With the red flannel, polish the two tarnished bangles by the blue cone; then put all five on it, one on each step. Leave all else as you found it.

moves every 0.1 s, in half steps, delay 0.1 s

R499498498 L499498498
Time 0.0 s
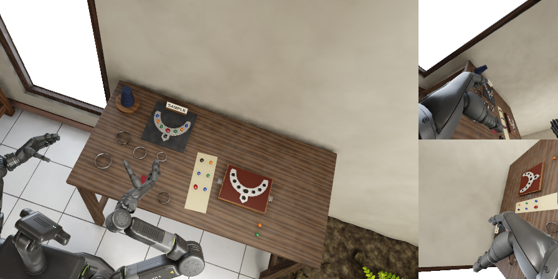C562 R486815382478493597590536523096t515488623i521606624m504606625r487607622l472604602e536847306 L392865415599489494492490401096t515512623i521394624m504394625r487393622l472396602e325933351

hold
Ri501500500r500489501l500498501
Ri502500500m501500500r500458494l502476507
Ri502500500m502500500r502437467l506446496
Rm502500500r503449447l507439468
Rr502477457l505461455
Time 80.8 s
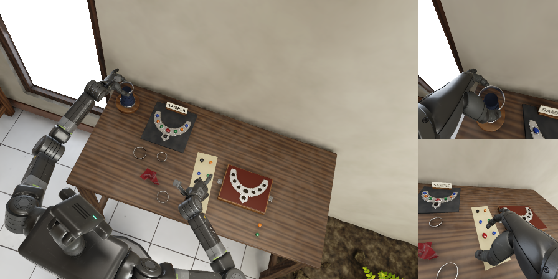C562 R537882385472591530573500568095t520509624i521584625m504653602r490537559l479538554e572849285 L456875502557581512525497403094t521488626i521413626m504347602r490462559l479463555e393852406

hold
hold
hold
L498508499498500501500
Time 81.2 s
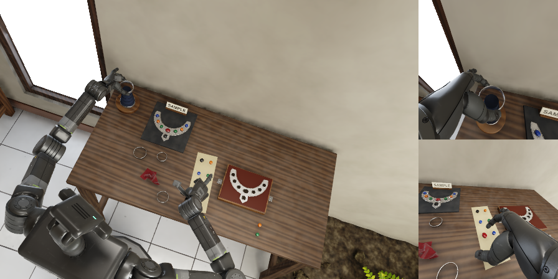C562 R537882385472591530573500568095t520509624i521584625m504653602r490537559l479538554e572849285 L456875503557581513525498403094t521489626i521413626m504347602r490462559l479463555e394852406

L499518496496498501500
L499532496
L499544496498500501500
L498556499
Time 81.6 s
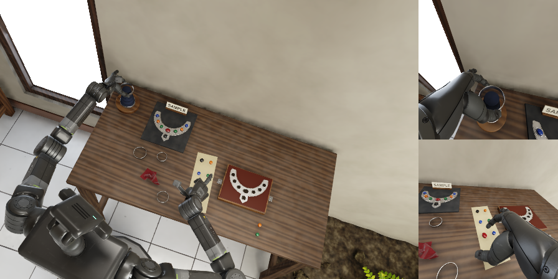C562 R537882385472591530573500568095t520509624i521584625m504653602r490537559l479538554e572849285 L456880502556582512526496404094t521489625i521413626m504347602r490462559l479463555e395853405

L499558498
L499554498
L499544498
L498532499
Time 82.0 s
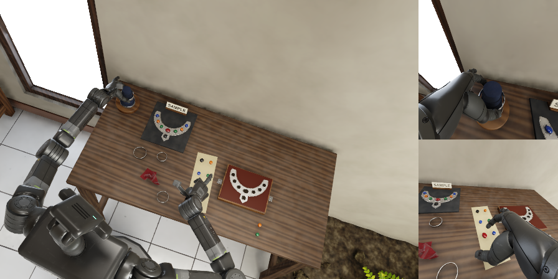C562 R537882385472591530573500568095t520509624i521584625m504653602r490537559l479538554e572849285 L456892502556582511526495403094t521489626i521413626m504347602r490462559l479463555e396856404

L498528499
L499524498
L499522498
L499512498
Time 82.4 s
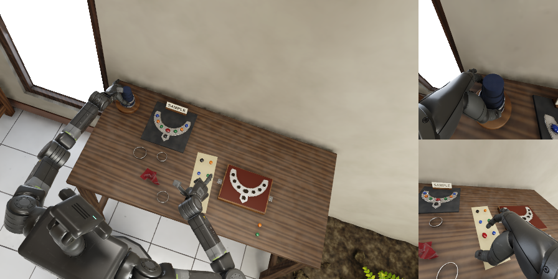C562 R537882385472591530573500568095t520509624i521584625m504653602r490537559l479538554e572849285 L456898502556582511526495403094t521488626i521412626m504347602r490462559l479463555e398858403

L498504499
hold
hold
hold
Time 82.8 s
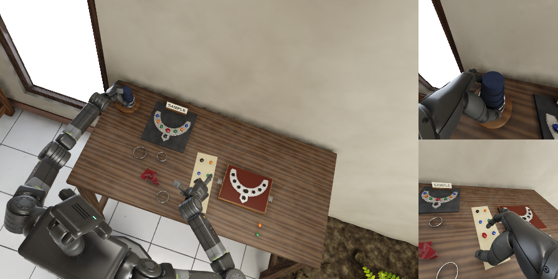C562 R537882385472591530573500568095t520509624i521584625m504653602r490537559l479538554e572849285 L456899502556582511526496403094t521488626i521412626m504347602r490462559l479463555e398858403

Lt500504500i500494500
Lt501524497i500491499
Lt502529496i500489499
Lt501526495i500491499
Lt499503499i500498500
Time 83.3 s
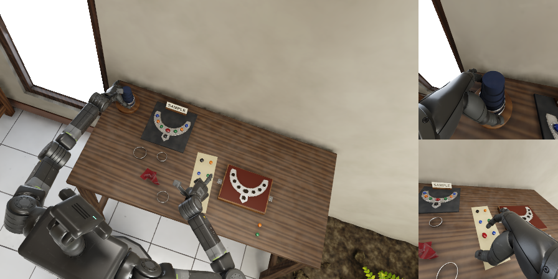C562 R537882385472591530573500568095t520509624i521584625m504653602r490537559l479538554e572849285 L456900502556582511526496404096t522507624i521404625m504347602r490462559l479463555e398858403

Lt499490502i500502500
Lt499487503
Lt499496501i500502500
Lt499504500
